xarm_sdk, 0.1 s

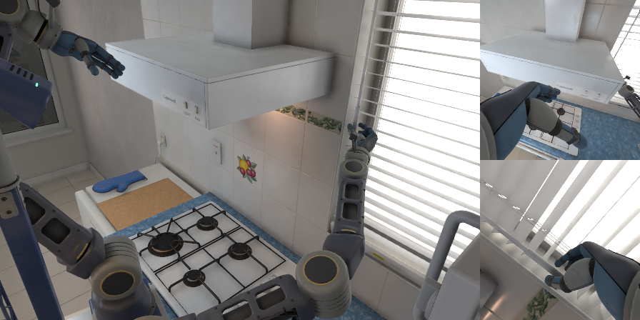R 941 97 648, 26 93 26, 96 -27 0, 12, tips 13 22 105, 13 56 105, 5 37 62, -9 34 55. L 284 260 859, 48 -59 -65, -67 -73 17, 81, tips 13 10 103, 18 -89 104, 3 -89 105, -11 -90 102. Camera 151 -556 1041, 45 76 -47, 86 -50 1
right.set_servo_cartesian([940.7, 97.2, 648.0, -0.4, -74.9, -105.5])
right.set_gripper_position(122)
right.move_thumb(12.8, 22.3, 104.7)
right.move_index(12.8, 56.4, 105.2)
right.move_middle(5.3, 36.6, 62.3)
right.move_ring(-8.6, 34.2, 55.1)
left.set_servo_cartesian([284.5, 259.9, 858.7, 165.2, -48.1, -31.3])
left.set_gripper_position(850)
left.move_thumb(12.6, 10.3, 103.3)
left.move_index(17.8, -89.0, 104.3)
left.move_middle(3.4, -89.5, 105.3)
left.move_ring(-10.6, -90.1, 102.1)

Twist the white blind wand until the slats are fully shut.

right.set_servo_cartesian([941.0, 97.4, 648.0, -0.4, -74.9, -105.5])
right.set_gripper_position(51)
right.move_thumb(12.8, 27.1, 104.7)
right.move_index(12.8, 52.4, 105.2)
right.move_middle(5.2, 36.7, 62.5)
right.move_ring(-8.6, 34.3, 54.7)
left.set_servo_cartesian([284.7, 260.0, 858.6, 165.2, -48.2, -31.4])
